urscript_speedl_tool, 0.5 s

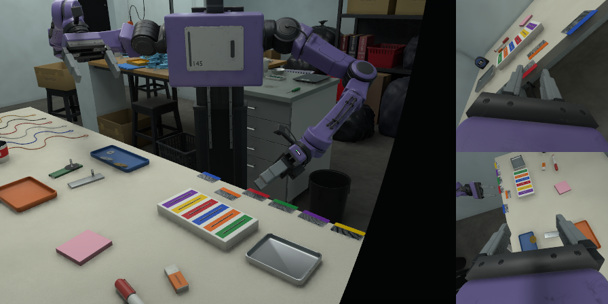R -345 183 966, 47 67 -57, -75 -3 -66, 94. L 83 446 850, -76 27 -59, -25 72 64, 37. Camera 461, -1 39 92, 100 2 0

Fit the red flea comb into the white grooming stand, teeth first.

speedl(in_tool([0.000, 0.000, 0.000, 0.00, 0.00, 0.00]), a=5) # right
rq_move(0) # right
speedl(in_tool([-0.001, 0.018, 0.001, 0.05, 0.41, 0.59]), a=5) # left
rq_move(189) # left
